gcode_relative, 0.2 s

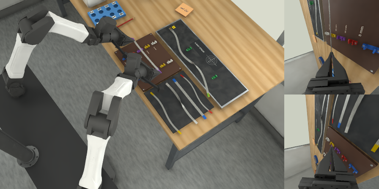R 614 -39 876, 80 16 -58, -58 -6 -81, 1. L 637 187 872, 81 2 -58, -58 0 -81, 2. Camera 154 -490 1919, 28 35 -89, 78 -63 0

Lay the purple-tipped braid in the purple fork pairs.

T1 G91 G1 X5.8 Y1.5 Z4.4 A-0.4 B0.1 C-1.6 S0.1
T2 G91 G1 X-0.1 Y-1.1 Z-0.6 A0.6 B0.2 C1.6 S0.8
